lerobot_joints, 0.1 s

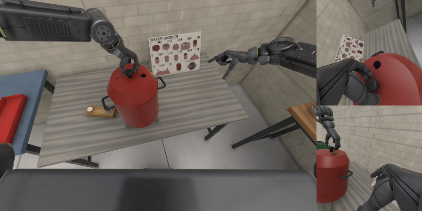R joints 98 64 -117 84 -20 45 133, 544 -258 422, -17 55 -82, 80 57 21, 59, tips 13 -9 104, 13 88 104, 5 36 62, -8 34 55, -18 32 50. L joints 116 37 -124 102 102 -48 14, 520 123 430, -19 18 -97, -69 67 26, 41, tips 12 -12 104, 19 -65 105, 5 -66 105, -8 -33 53, -18 -33 49. Torso joints 863. Base. Head 0 59. Camera 122 -1 817, 51 0 -86, 0 -100 0
{"right_j1.pos": 98.2, "right_j2.pos": 63.7, "right_j3.pos": -116.8, "right_j4.pos": 83.6, "right_j5.pos": -20.4, "right_j6.pos": 45.2, "right_j7.pos": 133.4, "right_grip.pos": 73, "right_thumb_x.pos": 12.7, "right_thumb_y.pos": -9.4, "right_thumb_z.pos": 103.6, "right_index_x.pos": 12.6, "right_index_y.pos": 87.7, "right_index_z.pos": 104.2, "right_middle_x.pos": 5.0, "right_middle_y.pos": 36.5, "right_middle_z.pos": 62.1, "right_ring_x.pos": -8.3, "right_ring_y.pos": 34.3, "right_ring_z.pos": 55.4, "right_little_x.pos": -17.6, "right_little_y.pos": 32.5, "right_little_z.pos": 50.2, "left_j1.pos": 115.9, "left_j2.pos": 37.3, "left_j3.pos": -124.2, "left_j4.pos": 101.7, "left_j5.pos": 102.1, "left_j6.pos": -47.7, "left_j7.pos": 13.8, "left_grip.pos": 50, "left_thumb_x.pos": 12.4, "left_thumb_y.pos": -12.3, "left_thumb_z.pos": 104.2, "left_index_x.pos": 19.4, "left_index_y.pos": -65.4, "left_index_z.pos": 105.4, "left_middle_x.pos": 5.0, "left_middle_y.pos": -65.7, "left_middle_z.pos": 105.2, "left_ring_x.pos": -8.2, "left_ring_y.pos": -33.4, "left_ring_z.pos": 53.1, "left_little_x.pos": -18.1, "left_little_y.pos": -32.5, "left_little_z.pos": 48.5, "t1.pos": 862.8, "forward.pos": 0.0, "left.pos": 0.0, "turn_left.pos": 0.0, "pan.pos": 0.1, "tilt.pos": 59.0}

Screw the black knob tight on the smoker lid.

{"right_j1.pos": 98.2, "right_j2.pos": 63.7, "right_j3.pos": -116.8, "right_j4.pos": 83.5, "right_j5.pos": -20.4, "right_j6.pos": 45.2, "right_j7.pos": 133.4, "right_grip.pos": 73, "right_thumb_x.pos": 12.8, "right_thumb_y.pos": -9.2, "right_thumb_z.pos": 103.7, "right_index_x.pos": 12.5, "right_index_y.pos": 87.8, "right_index_z.pos": 104.6, "right_middle_x.pos": 5.0, "right_middle_y.pos": 36.5, "right_middle_z.pos": 62.2, "right_ring_x.pos": -8.4, "right_ring_y.pos": 34.4, "right_ring_z.pos": 55.4, "right_little_x.pos": -17.4, "right_little_y.pos": 32.5, "right_little_z.pos": 50.2, "left_j1.pos": 118.5, "left_j2.pos": 34.9, "left_j3.pos": -126.2, "left_j4.pos": 106.6, "left_j5.pos": 86.4, "left_j6.pos": -54.0, "left_j7.pos": 63.5, "left_grip.pos": 51, "left_thumb_x.pos": 12.4, "left_thumb_y.pos": -12.8, "left_thumb_z.pos": 104.3, "left_index_x.pos": 19.5, "left_index_y.pos": -65.5, "left_index_z.pos": 105.4, "left_middle_x.pos": 5.0, "left_middle_y.pos": -65.8, "left_middle_z.pos": 105.2, "left_ring_x.pos": -8.2, "left_ring_y.pos": -33.4, "left_ring_z.pos": 55.1, "left_little_x.pos": -17.9, "left_little_y.pos": -32.4, "left_little_z.pos": 49.5, "t1.pos": 862.6, "forward.pos": 0.1, "left.pos": -0.2, "turn_left.pos": 0.0, "pan.pos": -0.1, "tilt.pos": 59.1}
